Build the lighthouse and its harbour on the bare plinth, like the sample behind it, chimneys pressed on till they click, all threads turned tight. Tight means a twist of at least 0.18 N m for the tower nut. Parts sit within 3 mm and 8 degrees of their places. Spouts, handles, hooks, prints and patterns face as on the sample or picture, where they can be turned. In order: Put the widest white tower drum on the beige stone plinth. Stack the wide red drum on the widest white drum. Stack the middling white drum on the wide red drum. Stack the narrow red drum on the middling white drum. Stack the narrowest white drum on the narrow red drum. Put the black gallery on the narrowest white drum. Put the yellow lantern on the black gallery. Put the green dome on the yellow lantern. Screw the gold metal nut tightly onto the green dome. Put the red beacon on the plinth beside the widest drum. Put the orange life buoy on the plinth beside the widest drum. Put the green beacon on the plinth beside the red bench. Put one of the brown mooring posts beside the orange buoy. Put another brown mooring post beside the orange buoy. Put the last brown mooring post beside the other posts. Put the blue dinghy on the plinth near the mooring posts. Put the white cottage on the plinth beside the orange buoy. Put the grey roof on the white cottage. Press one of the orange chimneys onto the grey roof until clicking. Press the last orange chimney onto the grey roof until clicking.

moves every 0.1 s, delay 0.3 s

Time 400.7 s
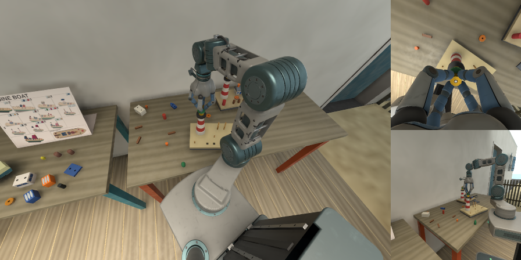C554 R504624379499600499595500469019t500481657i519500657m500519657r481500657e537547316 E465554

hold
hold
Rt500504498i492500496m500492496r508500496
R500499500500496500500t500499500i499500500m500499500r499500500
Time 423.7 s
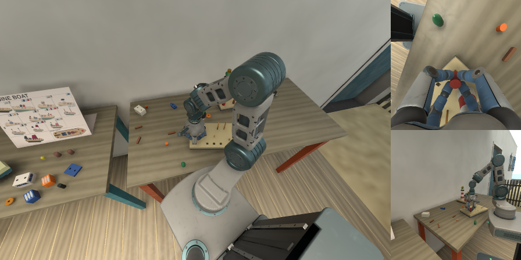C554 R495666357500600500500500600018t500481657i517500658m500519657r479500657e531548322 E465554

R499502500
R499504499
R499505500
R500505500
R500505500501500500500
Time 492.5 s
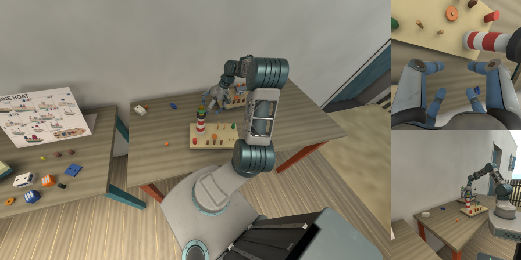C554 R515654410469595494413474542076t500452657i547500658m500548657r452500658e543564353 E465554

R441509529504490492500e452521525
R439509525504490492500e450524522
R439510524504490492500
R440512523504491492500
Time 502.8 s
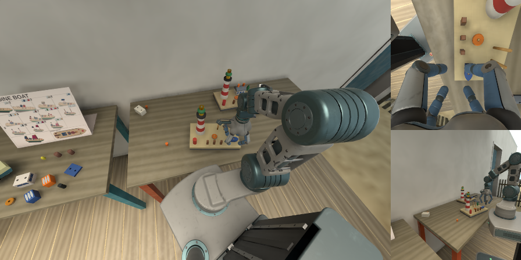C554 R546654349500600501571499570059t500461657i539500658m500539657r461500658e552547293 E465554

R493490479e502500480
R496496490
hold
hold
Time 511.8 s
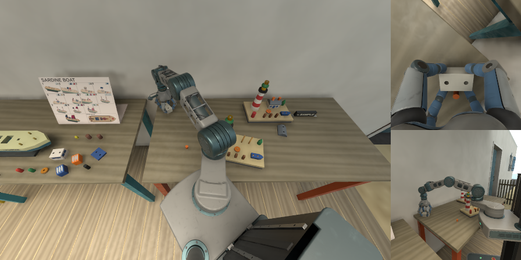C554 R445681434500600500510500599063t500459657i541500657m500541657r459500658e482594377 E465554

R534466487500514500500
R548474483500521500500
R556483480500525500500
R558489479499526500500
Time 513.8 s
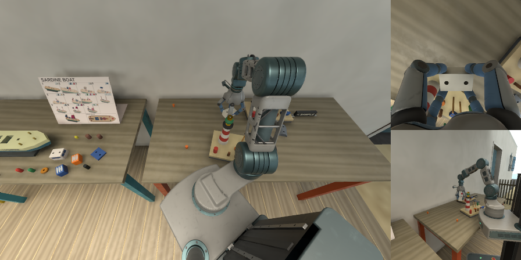C554 R550652394499600500595501469063t500459657i541500657m500541657r459500658e547553331 E465554

R523493447500527500500
R514498450500524500500
R509503458499519500500
R505510473499512500500
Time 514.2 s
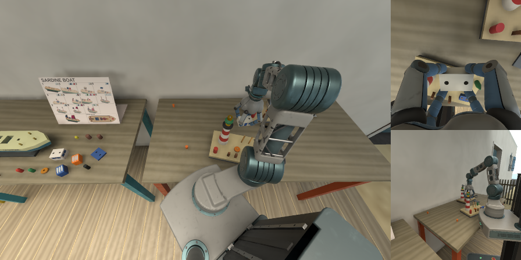C554 R567648374500600500573501431063t500459657i541500657m500541657r459500658e554549314 E465554

R502515485499506500500
R501511494499503500500
hold
Ri485499495m499485496r516499495
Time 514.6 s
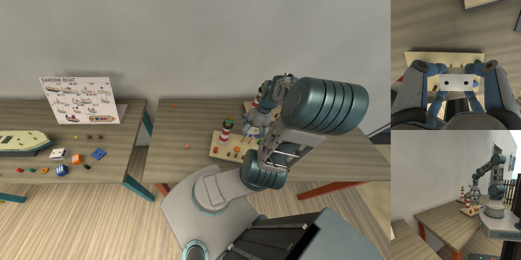C554 R570651358500600501553501415063t500459657i541500657m500541657r459500658e554547300 E465554

Ri485499495m499485496r516499495
Ri485499495m499485496r516499495
Ri485499495m499485496r516499495
Ri485499496m499485496r516499495
Ri485499496m499485496r516499495
Ri485499496m499485496r516499495
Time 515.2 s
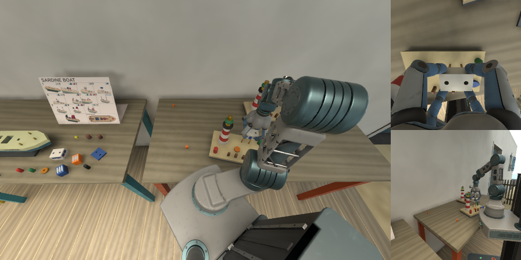C554 R570653357500600500552500415063t500459657i541500657m500541657r459500657e554547300 E465554

R499502500i485498495m499485496r516498495
R498504500499499500500i485498495m499485496r516498495
R499505500i485498495r516498495
R500505500i485498496m499485496r516498495
R500505500i485498496m499485496r516498495
R500504500i485498496m499485496r516498495
Ri485498496m499485496r516498495
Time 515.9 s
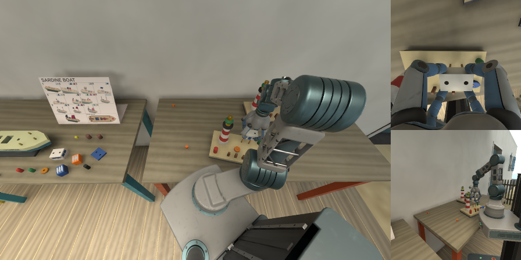C554 R570654357500600499553499415063t500459657i541500657m500541657r459500657e554547302 E465554

Ri485498496m499485496r516498495
R499500500i485498496m499485496r516498495
Ri485498495r516498495
R500501500i485498495r516498495
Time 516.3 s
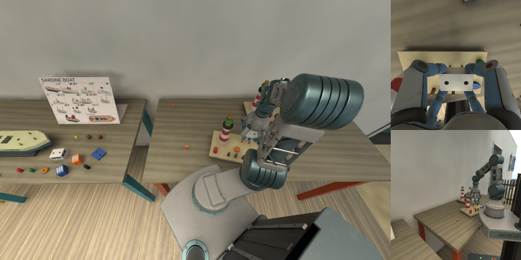C554 R570656357500600499553499415063t500459657i541500657m500541657r459500657e554547303 E465554

R500510500i485498496m499485496r516498495
R500520500i485498496m499485496r516498495
R500526501i485498496m499485496r516498495e507506516
R500527500i485498496m499485496r516498495e508507517
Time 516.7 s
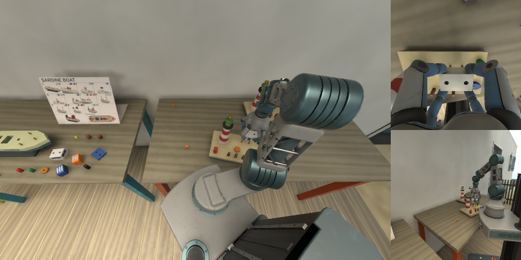C554 R570657358500600499553499415063t500459657i541500657m500541657r459500657e554547303 E465554

R500524499501500500500i485498496m499485496r516498495e506505517
R500519500i485498496m499485496r516498495e504504515
R500511500i485498496m499485496r516498495
Ri485498496m499485496r516498495
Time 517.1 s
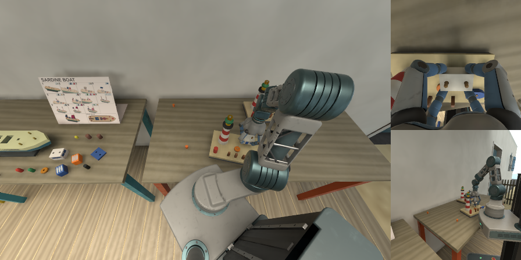C554 R570669358500600499553499415063t500459657i541500657m500541657r459500657e557550312 E465554

Ri485498496m499485496r516498495
Ri485498496m499485496r516498495
Rt500507498i489498497m499489497r512498497
Rt500502499i496499499m500496499r504499499
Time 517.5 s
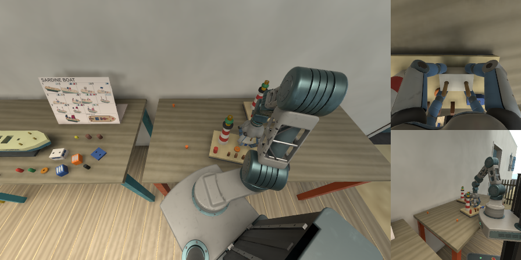C554 R570672358500600500553500415063t500459657i541500657m500541657r459500657e558551314 E465554

Rt500499500i501500500m500501500r499500500
Rt500497500i503500500m500503500r497500500
Rt500495500i505500500m500505500r495500500
Rt500491500i509500500m500508500r491500500
Ri508500500m500507500
Rt500497500i504500500m500504500r496500500
Rm500501500
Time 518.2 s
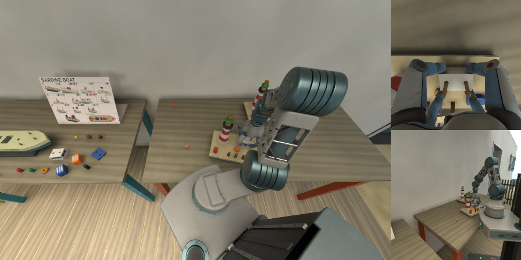C554 R570672358500600500553500415070t500456657i544500657m500545657r456500658e558551314 E465554

hold
R500498500
R500485500
R500470500
R502455501500498500500
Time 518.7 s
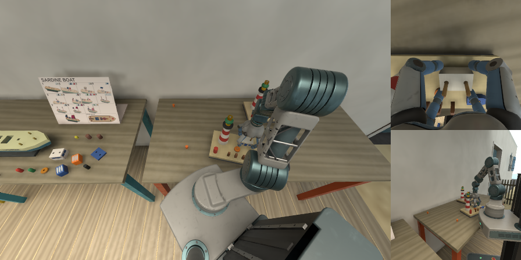C554 R570672358500600500553500415082t500450657i550500657m500550657r449500658e558551314 E465554

R507449504499495500500
R522462511499484500500
R536483519499473500500
R543503523499468500500
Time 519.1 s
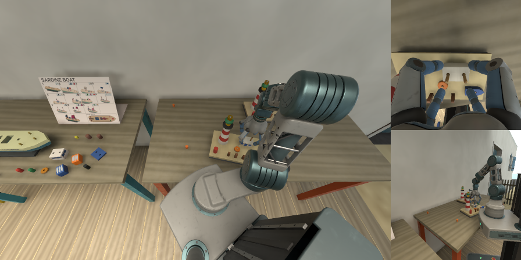C554 R570660358500600500554500416082t500450657i550500657m500550657r449500658e555548305 E465554

R544516523499468499500
R544521522499468499500e526518533
R544522523499467499500e527521531
R544523523500467499500e526523529
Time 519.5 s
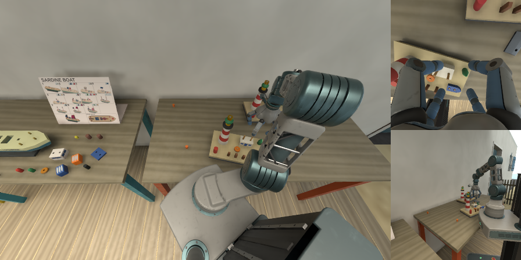C554 R586652366500600499583499444082t500450657i550500657m500550657r449500658e561551312 E465554

R544523523500467498500e525524528
R543522523500467498500e524527526
R542522522500468499500
R538521519500472499500
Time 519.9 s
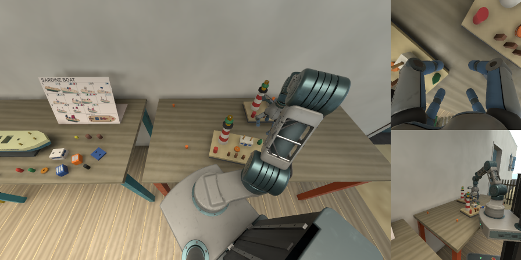C554 R602660374501600497599499484082t500450657i550500657m500550657r449500658e571558323 E465554

R532519517501476499500
R524518513501482499500
R517516509500487499500
R508509505
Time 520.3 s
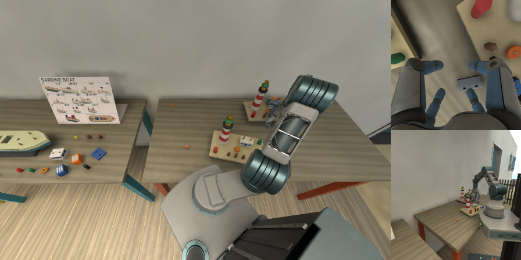C554 R620669384503600498595498530082t500450657i550500657m500550657r449500658e581570333 E465554

R503503502501498499500
R500500500
hold
Rt500510500i492500500m500512500r488500500
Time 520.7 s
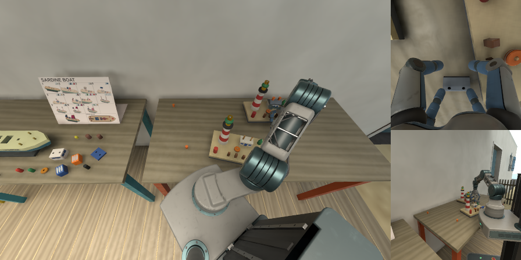C554 R628675387503600498587498549082t500450657i550500657m500550657r449500658e586578338 E465554

Rt500506504i495500502
Rt500506503i495500502m500512500r488500500
Rt500506503i495500502m500512500r488500500
Rt500510501m500510499r489500499
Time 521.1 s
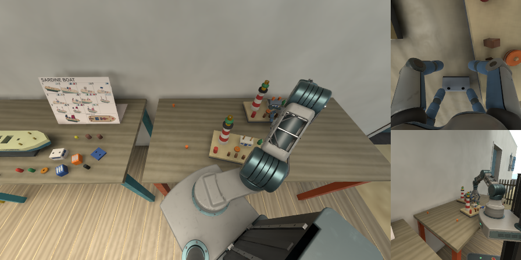C554 R628675388504600499587497549081t500452657i549500657m500552657r448500658e586578338 E465554

Rt500511501i495500502m500508500r491500500
Rt500513499i495500501m500506500r493500500
Rt500514497i495500501m500505500r496500500
Rt500515497i494500500
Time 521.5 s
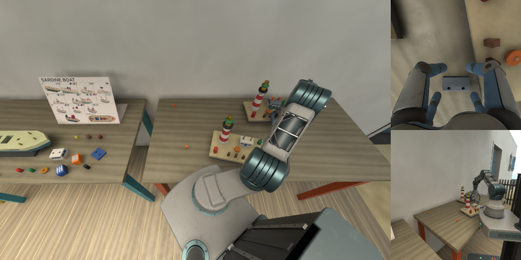C554 R628675388504600499587497549087t500462661i542500660m500568657r432500658e586577338 E465554

Ri493500500m500502500
Ri493500500
Rt500502499i492500499
Ri492500499
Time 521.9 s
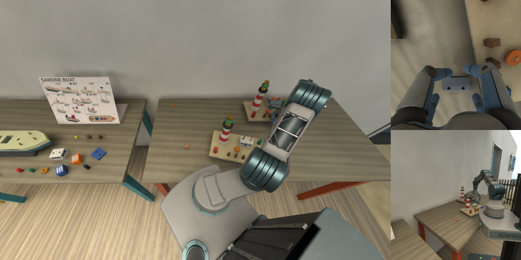C554 R628675388504600499587497549076t500479659i537500661m500574657r426500658e586577338 E465554

Ri491500498
Ri492500498
Ri492500498
Ri493500498
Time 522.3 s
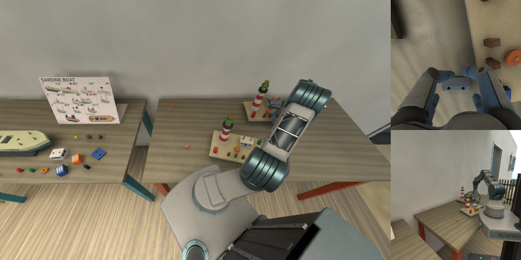C554 R628675388504600499587497549071t500484657i527500660m500575657r426500657e586577338 E465554

Ri495500499
hold
R500506500
R499514501
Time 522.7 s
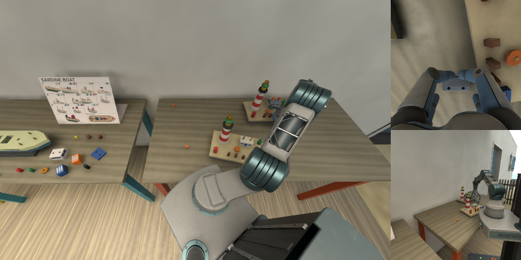C554 R628675388504600499587497549071t500484657i518500658m500575657r426500657e586577338 E465554

R499517501
R499516500
R500512500
R500508500
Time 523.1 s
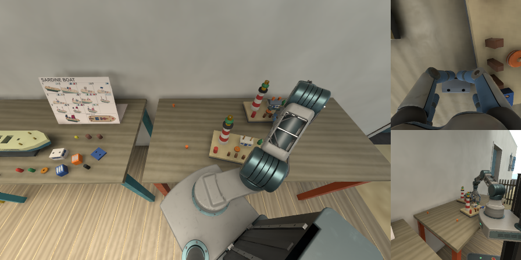C554 R628679388504600499587497549071t500484657i516500658m500575657r426500657e586580339 E465554

hold
hold
R500500500
hold
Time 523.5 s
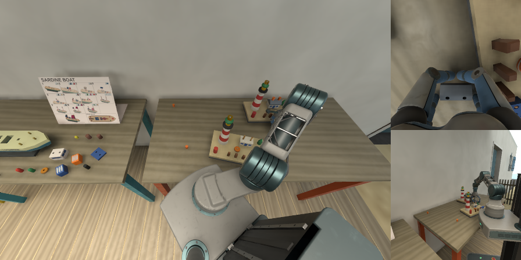C554 R628684388504600499587497549071t500484657i516500658m500575657r426500657e587581340 E465554

Rm500492500r508500500
Rm500487501r513500501
Rm500487501r513500501
Rm500488500r512500500
Rm500486500r514500500
hold
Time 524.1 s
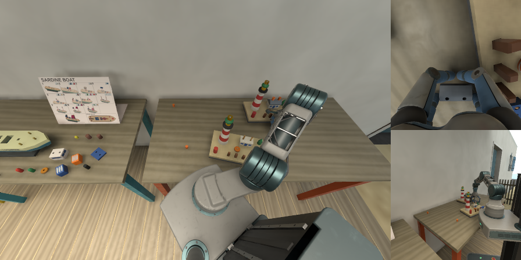C554 R628684388504600499587497549065t500484657i516500658m500569658r431500658e587582340 E465554

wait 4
R496487498500497500500
R491474494500493500500
R479467485500485500500e486472477
R469467477499477500500
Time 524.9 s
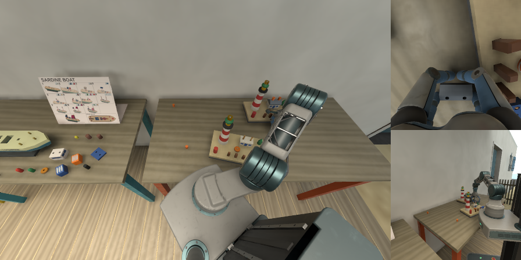C554 R628684388504600499587497549063t500484657i516500658m500566658r434500658e587581340 E465554

R463471473499471500500
R460475473500469500500
R459478472500469501500
R459478471499469501500
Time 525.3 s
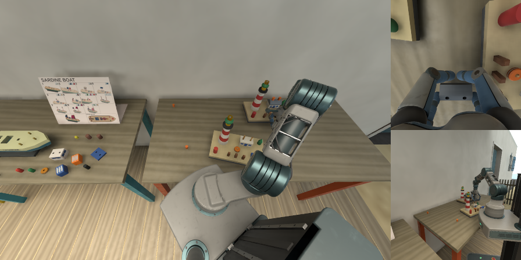C554 R618670381505600500571497571063t500484657i516500658m500566658r434500658e578566328 E465554

R458478471499468500500
R458478472499468500500
R459478471499468501500
R459478471499469501500
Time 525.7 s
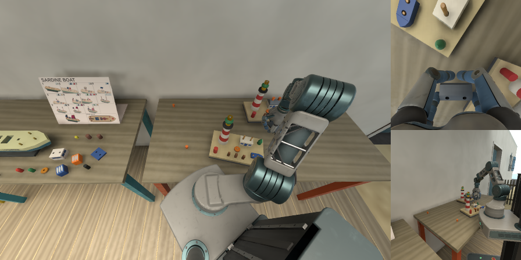C554 R602661370504600503537496593063t500484657i516500658m500566658r434500658e570557316 E465554

R459480472499469501500
R461485473499470501500
R466496477499474500500
R472508481499479500500
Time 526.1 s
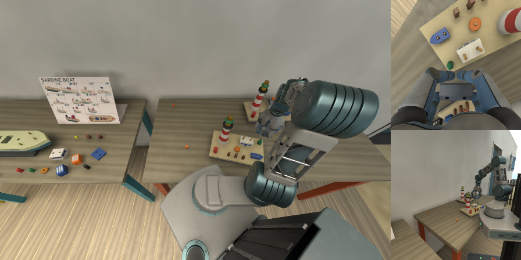C554 R584652358503600504490496599063t500484657i516500658m500566658r434500658e560549298 E465554

R483517489499486501500
R493520495499494501500
R498513499
R499504500
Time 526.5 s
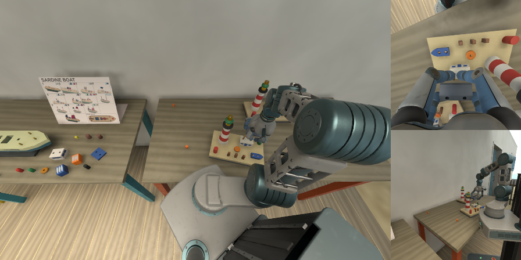C554 R570650348502600505453497588063t500484657i516500658m500566658r434500658e554547285 E465554

hold
hold
hold
hold
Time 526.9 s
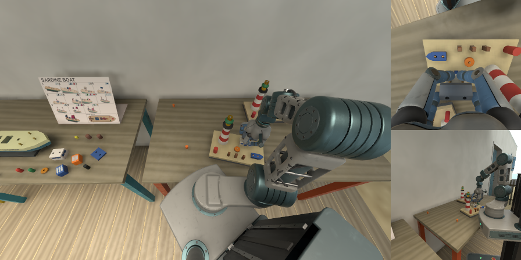C554 R568655346501600504448497585063t500484657i516500658m500566658r434500658e555547287 E465554

R500500500
R500502500500499500500
R499505500
R499505500
R500505500
R500505500
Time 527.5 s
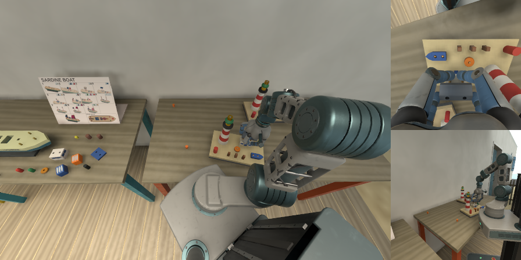C554 R568656346501600504448497585063t500484657i516500658m500566658r434500658e555547288 E465554

R500505500
hold
hold
R500500500
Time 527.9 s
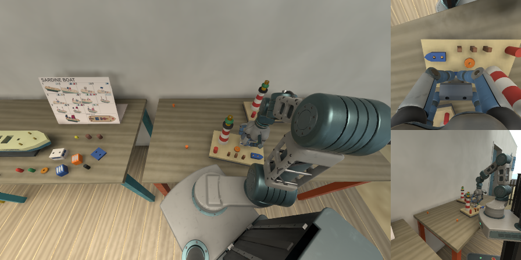C554 R568658346501600504447497585063t500484657i516500658m500566658r434500658e555547290 E465554

hold
R500501500
R500506500
R500513500
R500516500
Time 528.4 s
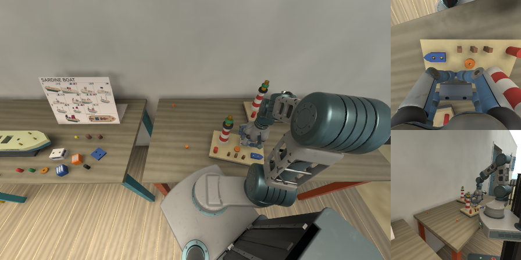C554 R568659346501600504447497585063t500484657i516500658m500566658r434500658e555547290 E465554

R500514500
R500508499
hold
hold
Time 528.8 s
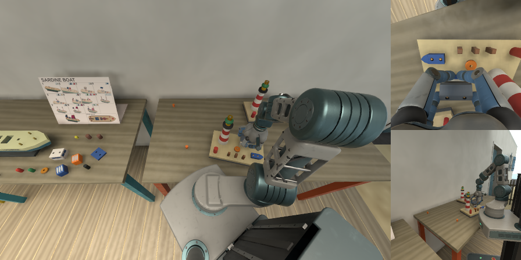C554 R568664346501600504447497585063t500484657i516500658m500566658r434500658e556548295 E465554

hold
Rm500508500r491500499
Rm500510499r488500499
Rm500511499r486500498
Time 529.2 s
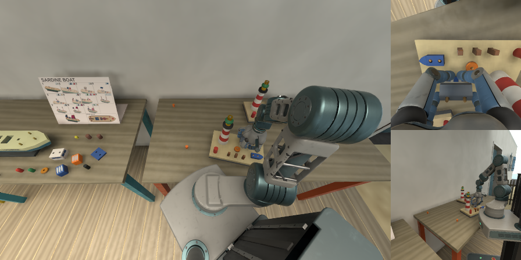C554 R568666346501600504447497585063t500484657i516500658m500566658r434500658e556548295 E465554

Rr491500499
Rm500501500r499500500
Rm500498500r504500501
hold
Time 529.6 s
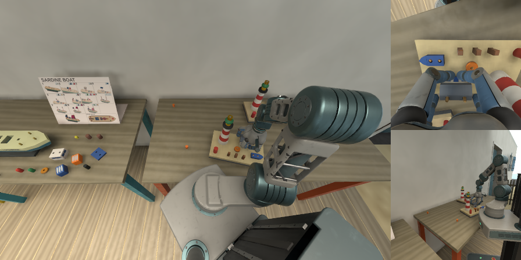C554 R568666346501600504447497585072t500484657i516500658m500576657r422500657e556548295 E465554

hold
hold
R500486500t500484500i515500500m500487500r512500500
R500470501
R500455500t500488500m500487500r511500500
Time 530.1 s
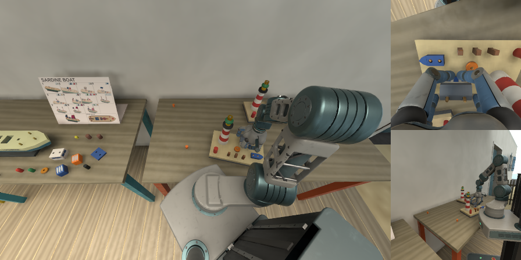C554 R568666346501600504447497585072t500484657i516500658m500575657r424500658e556548295 E465554

R499446500m500488500r511500500
R499439500m500488500r512500500
R499436500i501500500m500488500r512500500
R499436500m500488500r512500500e499501482
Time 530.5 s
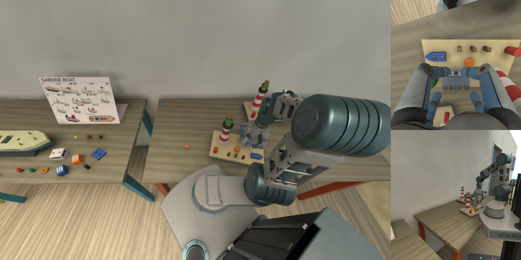C554 R568654346501600504447497585075t500470657i529500658m500564657r435500658e554547286 E465554

R495437501m500488500r512500500
R480445501m500488500r512500500
R462457505m500488500r513500500
R447478506498500501500m500489500r513500500
